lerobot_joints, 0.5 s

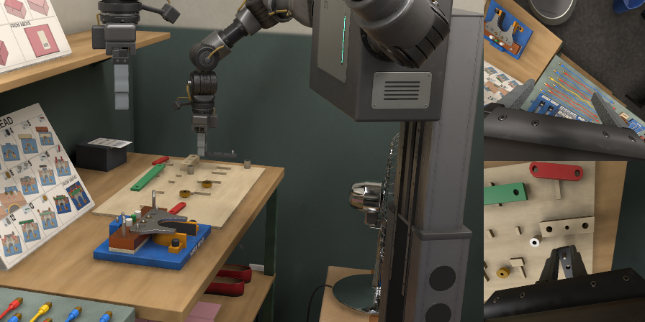R joints 80 82 -121 86 -49 1 -69, 326 -655 66, 1 0 -100, -28 -96 0, 21. L joints 128 25 -128 88 -72 35 147, 571 271 422, 0 0 -100, 0 100 0, 110. Torso joints 865. Base. Camera 580 1498 665, -17 -95 -28, -99 16 3
{"right_j1.pos": 80.3, "right_j2.pos": 82.0, "right_j3.pos": -120.6, "right_j4.pos": 85.7, "right_j5.pos": -49.5, "right_j6.pos": 1.1, "right_j7.pos": -69.3, "right_grip.pos": 19, "left_j1.pos": 128.4, "left_j2.pos": 24.9, "left_j3.pos": -127.6, "left_j4.pos": 88.0, "left_j5.pos": -72.2, "left_j6.pos": 35.0, "left_j7.pos": 147.0, "left_grip.pos": 100, "t1.pos": 864.5, "forward.pos": 0.0, "left.pos": 0.0, "turn_left.pos": 0.0}

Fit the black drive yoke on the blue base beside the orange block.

{"right_j1.pos": 82.0, "right_j2.pos": 70.9, "right_j3.pos": -117.2, "right_j4.pos": 100.5, "right_j5.pos": -55.8, "right_j6.pos": -8.6, "right_j7.pos": -64.0, "right_grip.pos": 0, "left_j1.pos": 128.1, "left_j2.pos": 25.2, "left_j3.pos": -127.6, "left_j4.pos": 88.4, "left_j5.pos": -71.9, "left_j6.pos": 34.5, "left_j7.pos": 147.2, "left_grip.pos": 100, "t1.pos": 867.8, "forward.pos": 0.0, "left.pos": 0.0, "turn_left.pos": 0.0}
